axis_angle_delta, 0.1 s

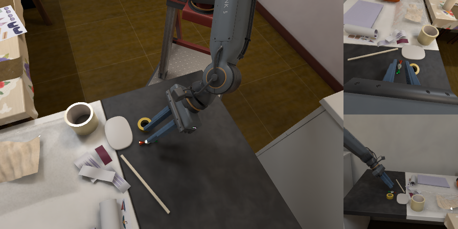R 801 39 67, 43 -51 -75, -77 -64 0, 29. Camera 1018 157 634, -47 -13 -87, -37 93 6

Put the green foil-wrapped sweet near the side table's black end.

position: 0.3 -0.2 -1.5; gripper: 2.6
